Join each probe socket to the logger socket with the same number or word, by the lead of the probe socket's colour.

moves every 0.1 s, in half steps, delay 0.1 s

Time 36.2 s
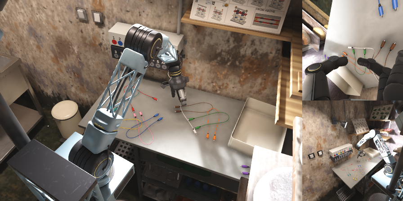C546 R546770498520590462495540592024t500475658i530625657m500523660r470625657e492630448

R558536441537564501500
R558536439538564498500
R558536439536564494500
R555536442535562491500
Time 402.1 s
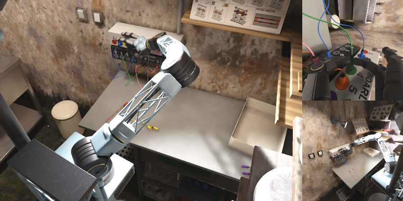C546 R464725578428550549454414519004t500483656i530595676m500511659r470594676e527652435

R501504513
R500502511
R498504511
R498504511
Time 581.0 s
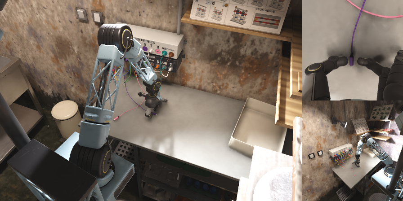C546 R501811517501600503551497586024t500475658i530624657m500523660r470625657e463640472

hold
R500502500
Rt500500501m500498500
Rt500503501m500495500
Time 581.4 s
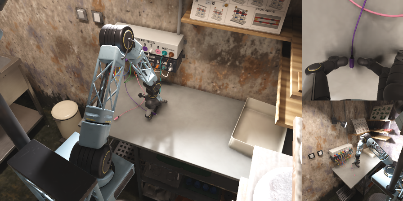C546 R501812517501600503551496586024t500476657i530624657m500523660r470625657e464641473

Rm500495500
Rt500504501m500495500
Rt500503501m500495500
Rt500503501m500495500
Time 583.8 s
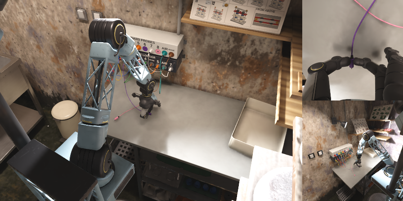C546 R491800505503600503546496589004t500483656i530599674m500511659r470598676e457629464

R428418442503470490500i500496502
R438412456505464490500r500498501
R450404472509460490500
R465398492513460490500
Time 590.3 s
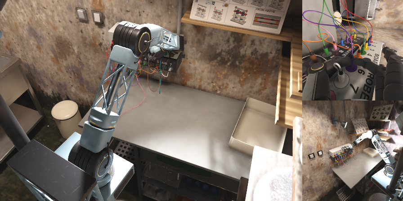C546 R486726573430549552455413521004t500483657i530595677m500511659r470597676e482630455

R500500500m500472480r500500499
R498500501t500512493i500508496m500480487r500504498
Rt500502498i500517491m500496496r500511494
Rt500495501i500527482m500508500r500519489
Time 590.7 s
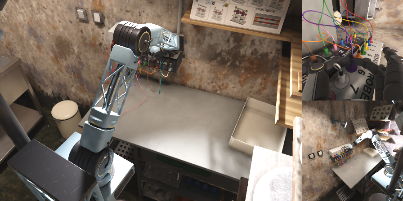C546 R486726573430549552455413521005t500483657i530598675m500511659r470599674e481629455

Rt500494501m500510500r500517489
Rt500494501i500513490m500510501r500515489
Rt500495501i500507494m500506501r500510492
Rt500498501m500501501r500508493
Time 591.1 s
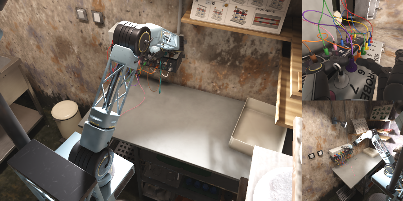C546 R486726573430549552455413521020t500478657i530622659m500521660r470619662e481629455

hold
Rt500501500m500499500
Rr500503497
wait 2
R498500494504504499500e490492495
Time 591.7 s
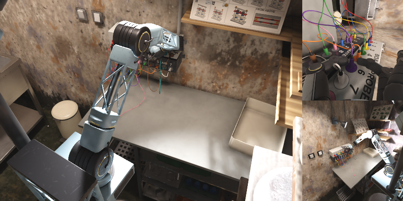C546 R486726573430549552455413521020t500477658i530625657m500521660r470622660e481629455

R496500491506508498500
R493498488507512497500
R493500488507514497500
R494502490507512497500
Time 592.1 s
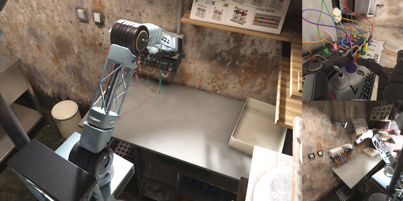C546 R485726572434548557455413520020t500477658i530625657m500521660r470622659e479627452

R495500491506510498500
R498500494
hold
hold
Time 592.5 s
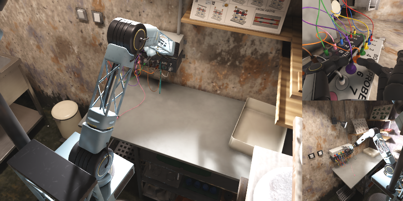C546 R484726570439546564455413520020t500477658i530625657m500521660r470622659e477623448

Rt500501500m500498500r500503497
Rt500504500m500495500
hold
Rt500504500m500495500r500503497
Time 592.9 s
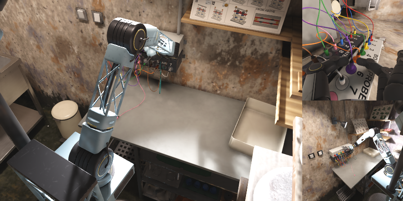C546 R484726570439547564455413520018t500478658i530625657m500519660r470622660e477623449

Rt500504500m500495500
Rm500495500
Rt500504500m500495500
Rt500504500m500495500
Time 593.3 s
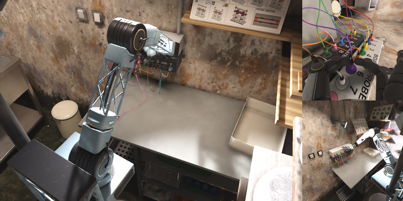C546 R484726570439547564455413520008t500482658i530625657m500513660r470621660e477623449

Rt500499500m500495500
Rt500502498i500499501m500495497
Rt500508495i500495505m500487492r500500499
Rt500514492i500493506m500480487r500497503
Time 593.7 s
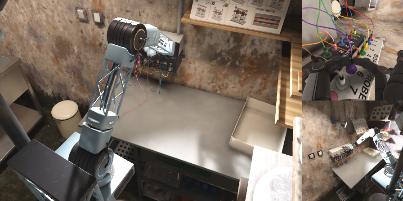C546 R484726570439547564455413520003t500483658i530625657m500510661r470621661e477623448

Ri500493506r500493506
Rt500510495i500492506m500486491r500492506
Ri500492506m500486491r500492505
Ri500492506r500494504
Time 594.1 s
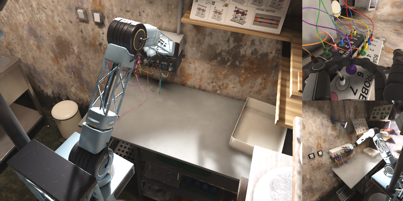C546 R484726570439547564455413520001t500485658i530617663m500509660r470614666e477623449

Ri500492505r500495503
Ri500492505r500493504
R506496500i500492505
R511496500i500492504r500494503
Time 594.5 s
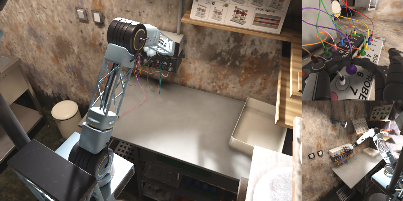C546 R484726570439547564455413520001t500485658i530607670m500509660r470606671e477623449

R511496502t500511494i500494503m500484490r500495502
R511498506t500513493m500481488r500495502
R511496511t500514491i500496502m500478485r500495502
R511496513501502497500t500516490i500496502m500476482r500496502
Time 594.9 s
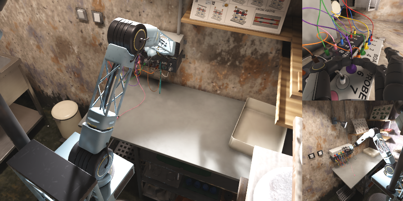C546 R485726570438547563455413520001t500485658i530600674m500509661r470599674e478623449

R511498513t500518489m500473480
R510498513t500519488i500497501m500471478
R513498516
R514496518r500499500
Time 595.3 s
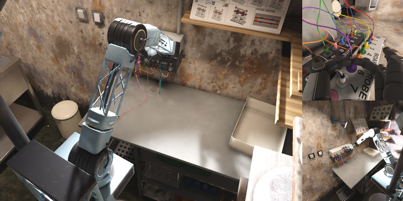C546 R485726571439547564454413520001t500485658i530596676m500509660r470595676e478624449

R515496522
R516498524
hold
hold
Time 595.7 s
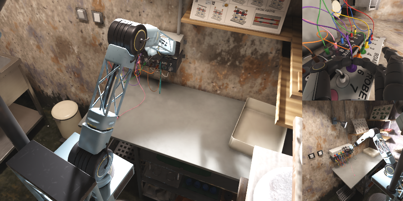C546 R486726571439547563455413521000t500485658i530594676m500509660r470595676e478624450

R507498512502500499500
R503498501500498500500
R500500500t500513492i500508496m500480485r500508496
Rt500500498i500520489m500498495r500517491
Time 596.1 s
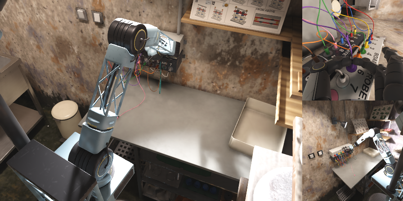C546 R486726571439547564455413521000t500485658i530594676m500509661r470595676e478623449

R503498501t500490501i500520488m500512499r500523486
Rt500489502i500516490m500514500
Rt500488502i500515489m500515501r500514490
Rt500494500m500507501r500509493
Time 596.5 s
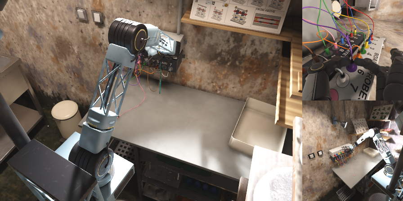C546 R486726571438547563455413520014t500480658i530614665m500517659r470615664e478624449

Rt500498499m500501500r500506495
Rt500501499
hold
Rr500501499
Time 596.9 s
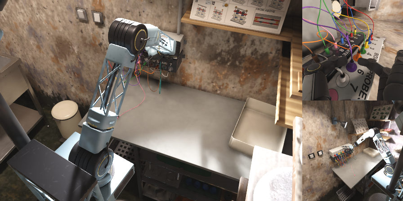C546 R486726571438547563455413520025t500475658i530624658m500523660r470624657e478624449

hold
hold
R505494481
R509488458
R500478429
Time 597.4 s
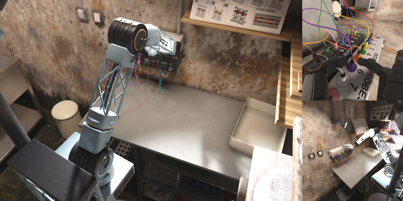C546 R486725569438547563455413520024t500475658i530624657m500523660r470625657e478623448

R485474407
R466464386e458438420
R455460380497502497500e443434409
R454474404485512489500e426436409
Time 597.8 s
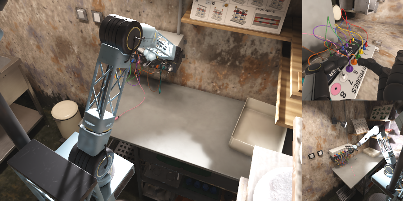C546 R483719548439547564455413520024t500475658i530624657m500523660r470625657e474613435

R463492437470522479500
R472502462465526475500
R481502473465528477500
R488502479467528481500
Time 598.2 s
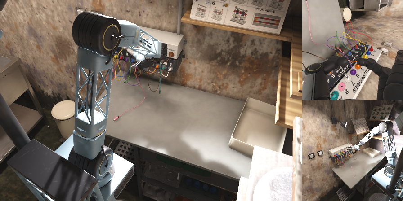C546 R476718536457566561449426543024t500475658i530624657m500522660r470625657e458601418

R487502484469526482500
R485506484471526486500
R484508481474526489500
R484510481477528490500
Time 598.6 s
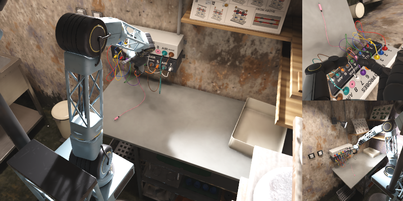C546 R474719531476582552452443567024t500475658i530624657m500522660r470625657e449598409

R484512481477528490500
R482514481477530492500
R481516479481532495500
R481518478483534494500
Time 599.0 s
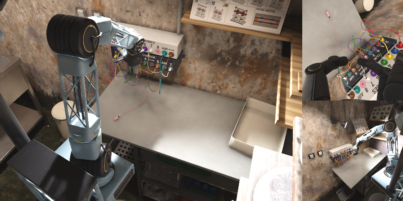C546 R470722527491590542465458584024t500475658i530624657m500522660r470625657e444597406

R481518478485536495500
R481522479488538496500
R481526479488542496500
R479530478487544499500
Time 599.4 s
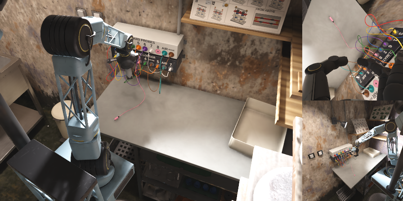C546 R467726522504594534488467594024t500475658i530624657m500522660r470625657e440596406

R477532479489546498500
R479536478489550500500
R477536479491552499500
R475540480489558500500
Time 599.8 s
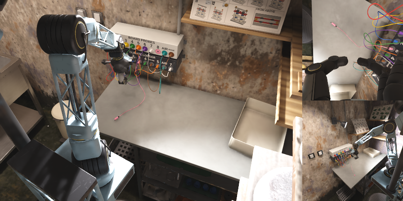C546 R463733518514596523520474595024t500475658i530624657m500522660r470625657e435597409

R472546479490564502500e456516547
R471552481493568503500
R471556481493572503500
R472560483493574505500
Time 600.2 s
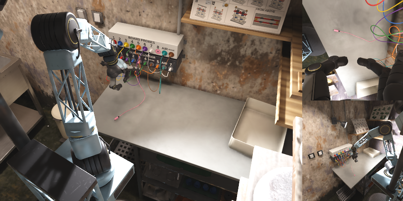C546 R457743513520598509561480576024t500475658i530624657m500522660r470625657e427600418

R473562485494574507500
R473562487496574506500
R473562487497574508500
R472562487498574507500
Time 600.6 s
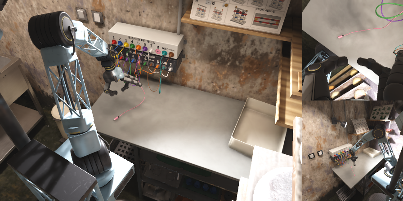C546 R451756509517598494593485534024t500475658i530624657m500522660r470625657e419606431

R473564487499574509500
R473564487501574508500
R474566489503574507500
R472564489505574507500
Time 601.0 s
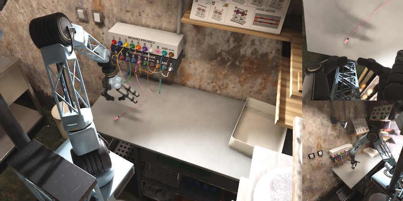C546 R445769507507599487598490480024t500475658i530624657m500522660r470625657e413613442

R472560489507574508500e484526532
R477554490507564506500
R484550493506546504500
R490546497503526503500
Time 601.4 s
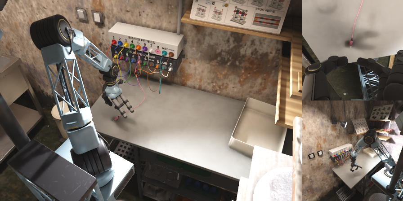C546 R440782505498599490576495436024t500475658i530624657m500522660r470625657e409619449

R497544499501512502500
R497532499
R499516498
hold
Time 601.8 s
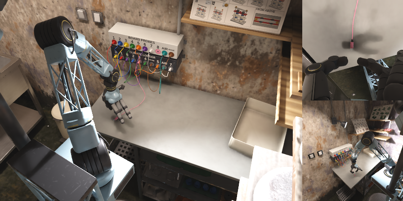C546 R439790505496600491571496429024t500475658i530624657m500522660r470625657e409624455

hold
hold
R507524508505500496500
R514548514510502492500
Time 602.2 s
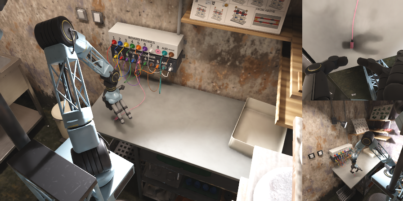C546 R439790505496600492571497429024t500475658i530624657m500522660r470625657e410624455

R515574516509504490500
R511582513508504493500
R507572506505502496500
R503554503
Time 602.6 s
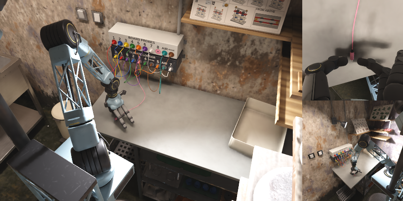C546 R442805507502600497569497428024t500475658i530624657m500522660r470625657e410632464

R500536500
R500524500
R502512499
hold
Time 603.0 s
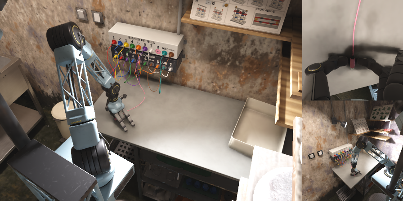C546 R442812508502600498569497428023t500476657i530624657m500522660r470625657e412637470

hold
Rt500500501m500499500
Rt500503501m500495500
hold
Rt500504501
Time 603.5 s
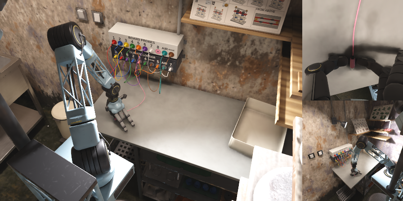C546 R442812508502600498569497428022t500476657i530624657m500521660r470625657e413637470

Rt500503501m500495500
Rt500503501
Rt500503501m500496501
Rt500503501m500495501
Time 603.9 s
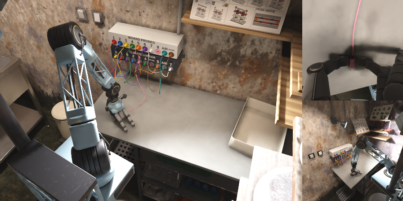C546 R442812508502600498569497428013t500480657i530624657m500516660r470625657e413637470

Rt500503500m500495500
Rt500505497i500498501m500490494r500497503
Rt500511493i500495504m500481487r500493506
Rt500517489i500493506m500473480r500493506
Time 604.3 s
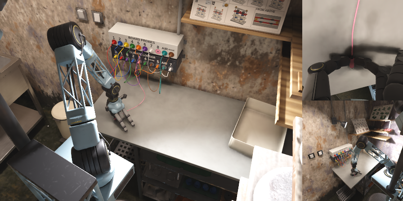C546 R442812508502600498569497428008t500481657i530624658m500513660r470624657e413637470

Rt500516491i500492506r500492506
Rt500517491i500492506m500473482r500492506
Ri500492506r500492506
Ri500492506r500492506
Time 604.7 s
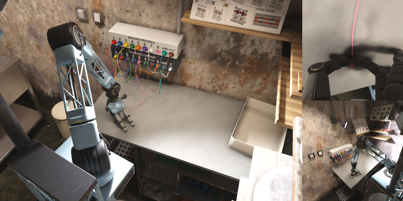C546 R442812508502600498569497428005t500483656i530617663m500511659r470618663e412638471

Ri500492505r500492505
R498500501
R498492501i500492505m500473481r500492505
R498480501i500492505r500492505
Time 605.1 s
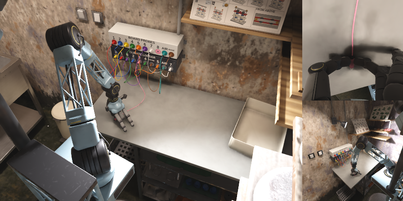C546 R442812507503600497569496428005t500484656i530614665m500512659r470614665e411638470

R500462500i500492505r500492505
R504446499503496501500i500492505r500492505
R510434494497476499500i500492505r500492505
R517430489494454496500i500491504r500491504
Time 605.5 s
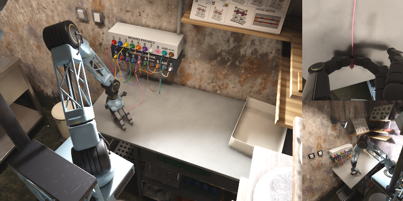C546 R442805508502600498570497428005t500484656i530605671m500512659r470605671e411633465

R527430487493436492500i500493503r500493503
R531432486492428490500
R534432487491424488500
R534430489495424487500
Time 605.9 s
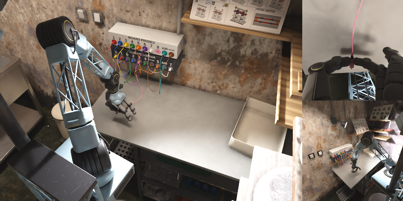C546 R447791505508600496593491463005t500484656i530596675m500512659r470596675e411623455

R531430492497426486500
R532430494499426486500
R534432500499426487500
R536434503502426489500
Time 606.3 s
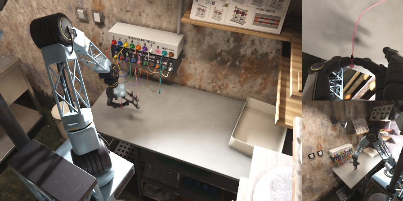C546 R454776504518598501597482517005t500484656i530596675m500512659r470596675e414613442

R539436506504426488500
R538438509506428489500
R534444510507436491500
R533452513508442493500
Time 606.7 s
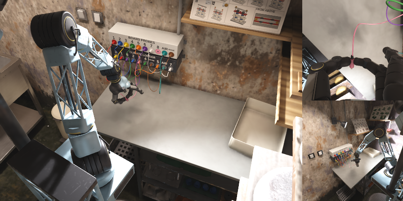C546 R462762505522596515572474564005t500484656i530596676m500512659r470596675e423604428

R528458513507448495500
R524464512507456497500
R521468511507462497500e532488466
R521472509506464498500e525490471
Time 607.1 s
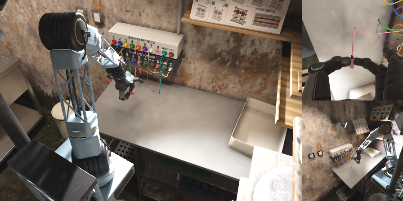C546 R468753508517595527542468585005t500484656i530596676m500512659r470596675e434599417

R517472511506464500500e528492472
R521474509508468499500e530492473
R519476510509470501500e529494476
R516476509509472501500e527496481
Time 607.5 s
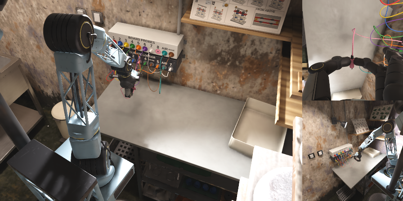C546 R472748510510593536519463591005t500484656i530596676m500512659r470596675e440598411

R517476511509472501500e525496482
R517476511508470499500e522498485
R517478511509470501500e522500489
R515480511510472503500
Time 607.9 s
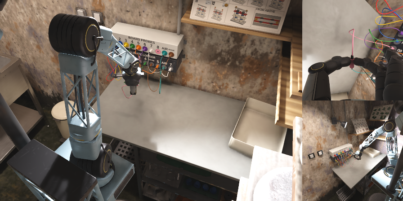C546 R475743513502591542500458591005t500484656i530596676m500512659r470596675e445597407

R517480511510474503500
R518480512511474502500
R518478512511474502500
R518478514515472505500
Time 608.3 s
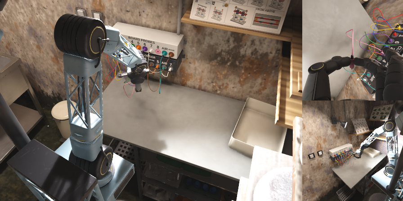C546 R478738515492587548484451586005t500484656i530596676m500512659r470596675e449597406

R521476515518468508500
R525474520521464509500
R528474521523462510500
R530472527530460516500
